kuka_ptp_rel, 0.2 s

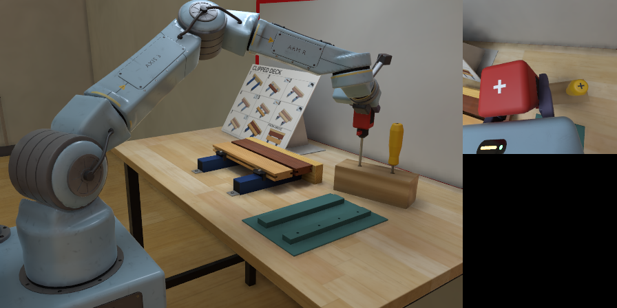R joints -26 57 -62 83 -48 -64 -73, 799 -15 225, 80 26 -54, 31 -95 0, 41. Torso joints 518. Base. Camera -52 -665 431, 52 80 -31, 84 -55 0

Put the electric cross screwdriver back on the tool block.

PTP_REL {A1 0.15, A2 0.10, A3 0.08, A4 -0.15, A5 0.04, A6 -0.02, A7 0.00}
GRIP(31.8)
